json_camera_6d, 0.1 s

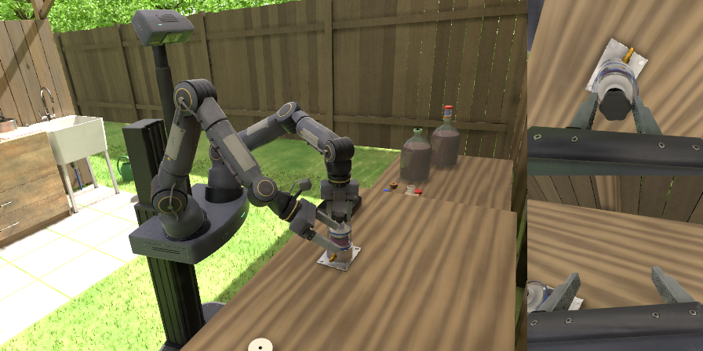R 186 159 945, 85 52 6, -18 39 -91, 100. L 238 131 1129, 8 92 38, 98 -2 -17, 47. Base. Camera 1560, -8 -92 -37
{"right": {"position": [0.186, 0.159, 0.945], "rotation": [0.493, -0.761, -0.420, -0.176, 0.386, -0.906], "gripper": 0.100}, "left": {"position": [0.238, 0.131, 1.129], "rotation": [0.152, -0.385, 0.910, 0.985, -0.019, -0.172], "gripper": 0.047}, "base": [0.000, 0.000, 0.000]}

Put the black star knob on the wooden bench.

{"right": {"position": [0.186, 0.159, 0.945], "rotation": [0.494, -0.761, -0.420, -0.176, 0.386, -0.906], "gripper": 0.100}, "left": {"position": [0.237, 0.131, 1.129], "rotation": [0.525, -0.363, 0.770, 0.847, 0.133, -0.514], "gripper": 0.047}, "base": [0.000, 0.000, 0.000]}
